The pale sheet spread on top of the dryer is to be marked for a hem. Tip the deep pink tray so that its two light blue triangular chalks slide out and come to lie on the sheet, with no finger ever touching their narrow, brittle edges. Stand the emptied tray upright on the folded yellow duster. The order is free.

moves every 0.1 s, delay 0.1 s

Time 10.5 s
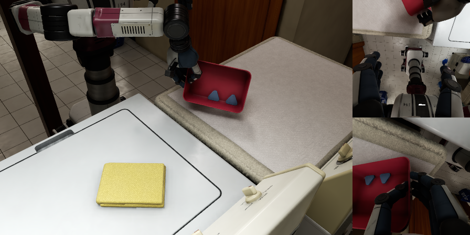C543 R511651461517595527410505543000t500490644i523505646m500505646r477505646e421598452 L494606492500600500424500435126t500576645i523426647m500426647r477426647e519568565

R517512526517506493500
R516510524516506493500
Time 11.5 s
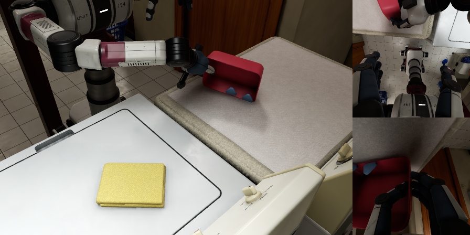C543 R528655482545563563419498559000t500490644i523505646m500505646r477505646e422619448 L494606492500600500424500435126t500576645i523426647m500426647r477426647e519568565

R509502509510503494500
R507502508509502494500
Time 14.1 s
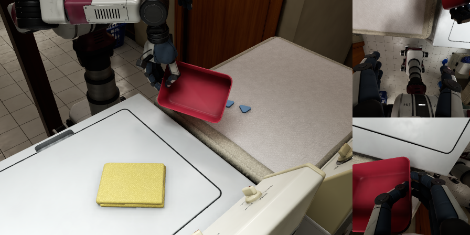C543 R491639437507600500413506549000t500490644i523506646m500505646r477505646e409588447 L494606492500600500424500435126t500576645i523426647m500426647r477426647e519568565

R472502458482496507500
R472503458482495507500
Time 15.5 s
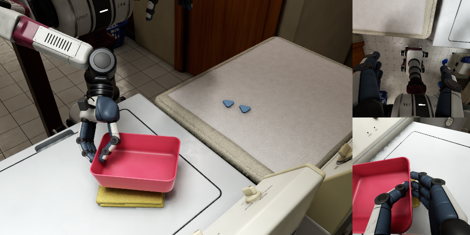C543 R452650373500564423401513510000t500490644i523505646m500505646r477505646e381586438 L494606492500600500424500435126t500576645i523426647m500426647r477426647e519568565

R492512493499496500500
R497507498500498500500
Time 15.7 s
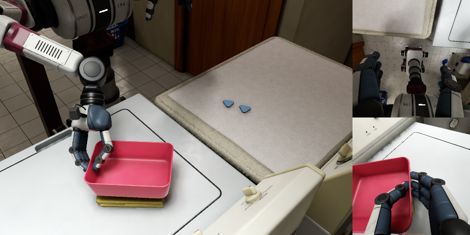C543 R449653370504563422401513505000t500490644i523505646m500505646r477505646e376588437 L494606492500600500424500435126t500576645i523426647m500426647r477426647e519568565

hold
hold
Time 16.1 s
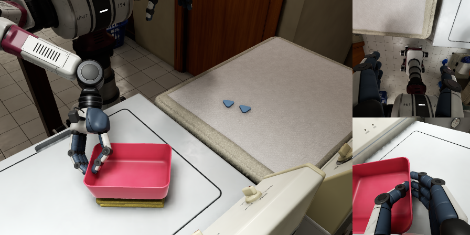C543 R448654370505563422401513504000t500490644i523505646m500505646r477505646e374589436 L494606492500600500424500435126t500576645i523426647m500426647r477426647e519568565

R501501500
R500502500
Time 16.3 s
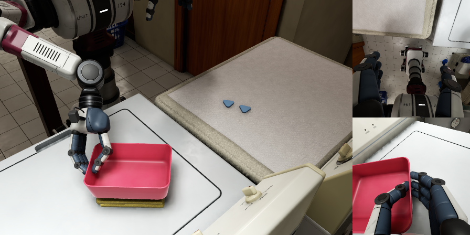C543 R448654370505563422401513504000t500490644i523505646m500505646r477505646e374589436 L494606492500600500424500435126t500576645i523426647m500426647r477426647e519568565

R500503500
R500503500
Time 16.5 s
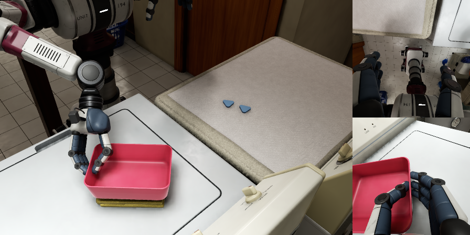C543 R448655370505563422401513504000t500490644i523505646m500505646r477505646e375589436 L494606492500600500424500435126t500576645i523426647m500426647r477426647e519568565

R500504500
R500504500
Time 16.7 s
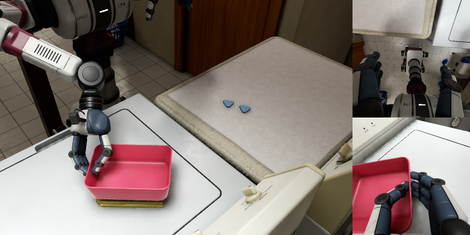C543 R448656370505563422401513504000t500490644i523505646m500505646r477505646e375589436 L494606492500600500424500435126t500576645i523426647m500426647r477426647e519568565

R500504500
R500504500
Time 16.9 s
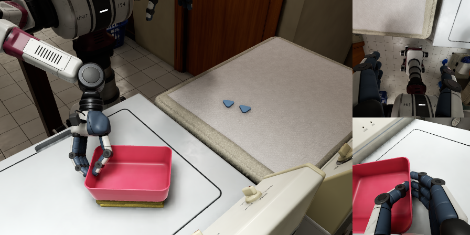C543 R448657370505563422401513504000t500490644i523505646m500505646r477505646e375590436 L494606492500600500424500435126t500576645i523426647m500426647r477426647e519568565

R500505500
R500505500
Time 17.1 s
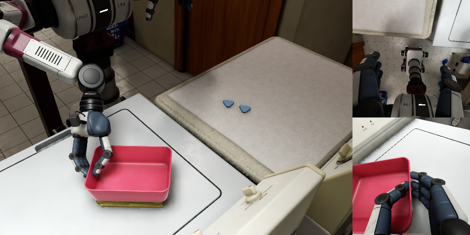C543 R448657370505563422401513504000t500490644i523506646m500505646r477505646e375590436 L494606492500600500424500435126t500576645i523426647m500426647r477426647e519568565

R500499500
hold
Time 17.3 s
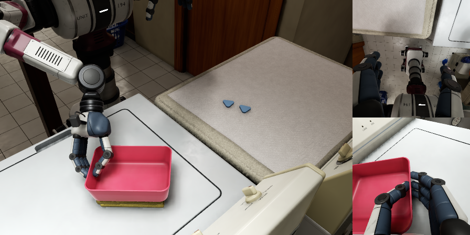C543 R448658370505563422401513504000t500490644i523506646m500505646r477504646e375590436 L494606492500600500424500435126t500576645i523426647m500426647r477426647e519568565

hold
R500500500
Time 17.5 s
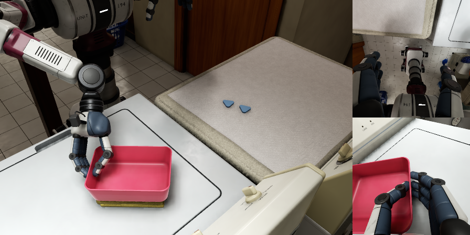C543 R448657370505563422401513504000t500490644i523506646m500505646r477505646e375590436 L494606492500600500424500435126t500576645i523426647m500426647r477426647e519568565

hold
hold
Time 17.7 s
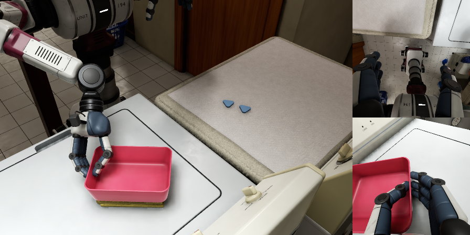C543 R448657370505563422401513504000t500490644i523506646m500505646r477505646e375590436 L494606492500600500424500435126t500576645i523426647m500426647r477426647e519568565

Rt500516492i500491496m500490496r500491496
R500499500t500504498i500498499m500498499r500498499
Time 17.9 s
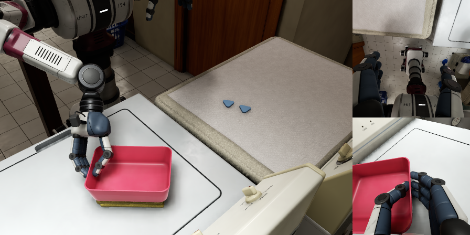C543 R448657370505563422401513504000t500490644i523506646m500505646r477505646e375590436 L494606492500600500424500435126t500576645i523426647m500426647r477426647e519568565

R500498500t500499500i500501500m500501500r500501500
R500498500t500498500i500503500m500502500r500502500
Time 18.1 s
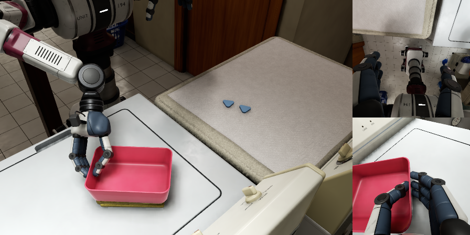C543 R448657370505563422401513504000t500489644i523506646m500506646r477506646e375590436 L494606492500600500424500435126t500576645i523426647m500426647r477426647e519568565

R500498500t500497500i500504500m500503500r500503500
R500498500t500495500i500507500m500507500r500507500
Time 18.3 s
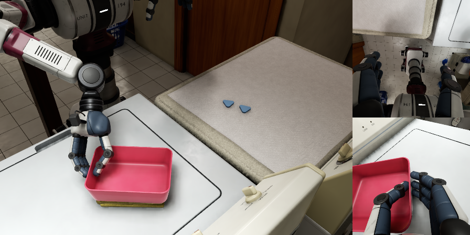C543 R448657370505563422401513504002t500488644i523508646m500507646r477507646e375590436 L494606492500600500424500435126t500576645i523426647m500426647r477426647e519568565

R500495502t500486500i500515500m500516500r500516500
R500491505t500478500i500518500m500518500r500522500
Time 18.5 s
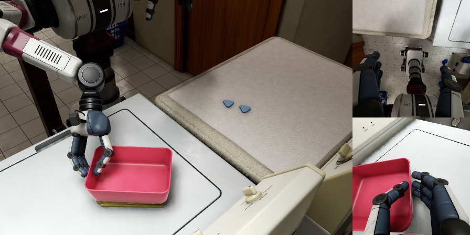C543 R448656370505563422401513504008t500485644i523512646m500511646r477511646e375590436 L494606492500600500424500435126t500576645i523426647m500426647r477426647e519568565

R499483509t500477500i500520500m500523500r500520500
R499476512t500485500i500517500m500517500r500517500
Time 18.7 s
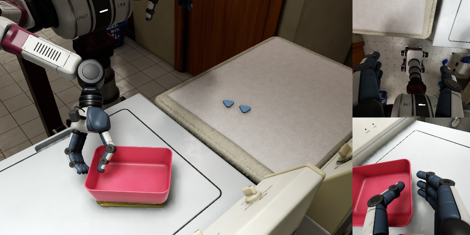C543 R448654372505563422401513504033t500473645i523523646m500523646r477525646e374589436 L494606492500600500424500435126t500576645i523426647m500426647r477426647e519568565

R499469517t500492500m500511500
R498465521
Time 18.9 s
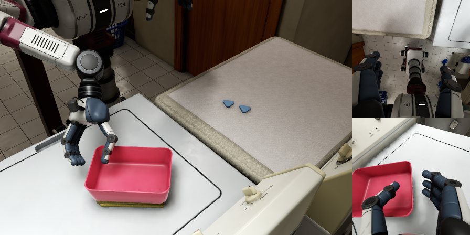C543 R448648375505563422401513504053t500463645i523534646m500534646r477534646e373586438 L494606492500600500424500435126t500576645i523426647m500426647r477426647e519568565

R497465525
R496468528
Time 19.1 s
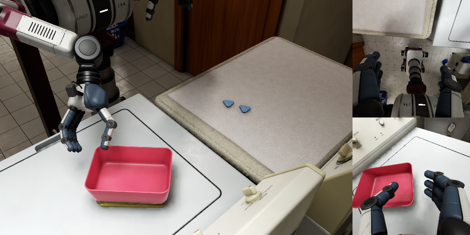C543 R448640380505563422401513504057t500462645i523537646m500537646r477537646e371582440 L494606492500600500424500435126t500576645i523426647m500426647r477426647e519568565

R495470530t500499500
R495472531
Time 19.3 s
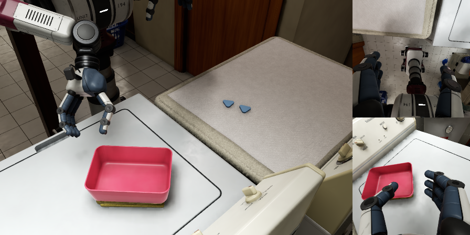C543 R447633386505562422401513504058t500462645i523537646m500537646r477537646e368578442 L494606492500600500424500435126t500576645i523426647m500426647r477426647e519568565

R495476529
R496481524
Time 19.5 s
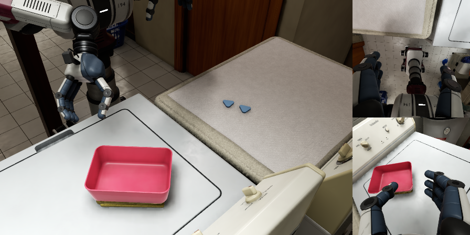C543 R445627393505562422401513504058t500461645i523537646m500537646r477538646e366574445 L494606492500600500424500435126t500576645i523426647m500426647r477426647e519568565

R497488517
R498493510
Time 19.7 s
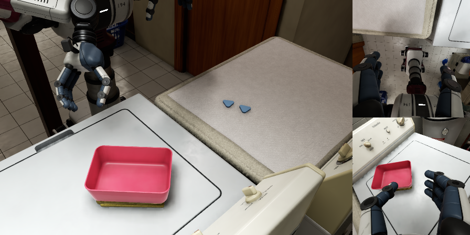C543 R445623398505562422401513504058t500461645i523537646m500537646r477538646e364571447 L494606492500600500424500435126t500576645i523426647m500426647r477426647e519568565

R499497505
hold
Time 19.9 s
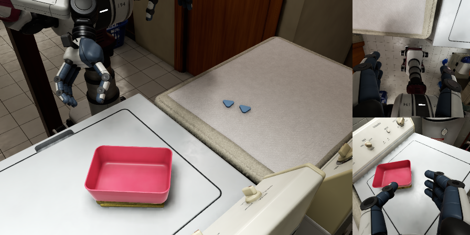C543 R444622399505563422401513504058t500461645i523537646m500537646r477538646e363570448 L494606492500600500424500435126t500576645i523426647m500426647r477426647e519568565

hold
hold
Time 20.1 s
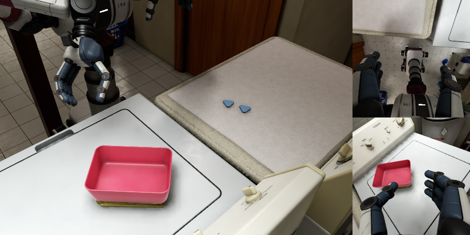C543 R444622400505563422401513504058t500461645i523537646m500537646r477538646e363570448 L494606492500600500424500435126t500576645i523426647m500426647r477426647e519568565

hold
hold
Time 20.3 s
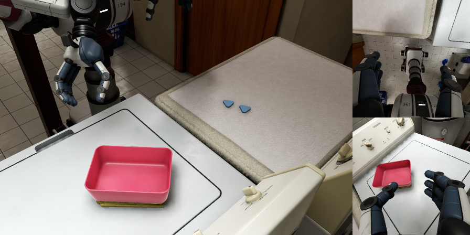C543 R444622400505563422401513504058t500461645i523537646m500537646r477538646e363570448 L494606492500600500424500435126t500576645i523426647m500426647r477426647e519568565

hold
hold
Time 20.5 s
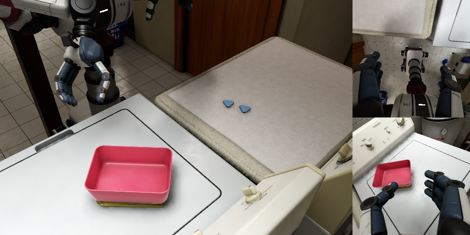C543 R444622400505563422401513504058t500461645i523537646m500537646r477538646e363570448 L494606492500600500424500435126t500576645i523426647m500426647r477426647e519568565

hold
hold
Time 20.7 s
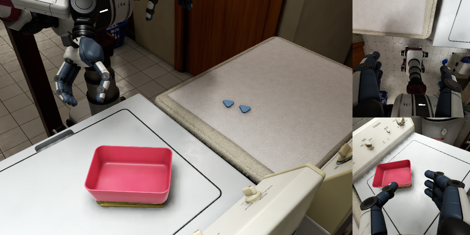C543 R444622399505563422401513504058t500461645i523537646m500537646r477538646e363570448 L494606492500600500424500435126t500576645i523426647m500426647r477426647e519568565

done
